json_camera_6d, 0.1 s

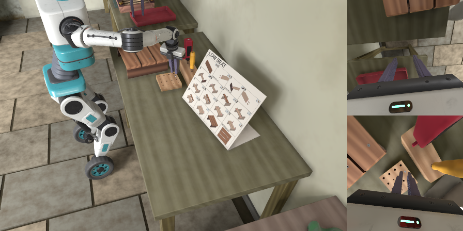R 6 -256 1577, 8 60 80, 88 33 -33, 16. L -243 -695 1896, 0 71 70, -93 25 -26, 56. Base. Camera 998, 0 -71 -70
{"right": {"position": [0.006, -0.256, 1.577], "rotation": [0.462, -0.731, 0.502, 0.884, 0.331, -0.331], "gripper": 0.016}, "left": {"position": [-0.243, -0.695, 1.896], "rotation": [0.357, 0.655, -0.667, -0.934, 0.247, -0.258], "gripper": 0.056}, "base": [0.000, 0.000, 0.000]}

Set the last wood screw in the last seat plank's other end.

{"right": {"position": [0.007, -0.251, 1.589], "rotation": [0.462, -0.731, 0.502, 0.884, 0.331, -0.331], "gripper": 0.016}, "left": {"position": [-0.243, -0.695, 1.896], "rotation": [0.357, 0.655, -0.667, -0.934, 0.247, -0.258], "gripper": 0.056}, "base": [0.000, 0.000, 0.000]}
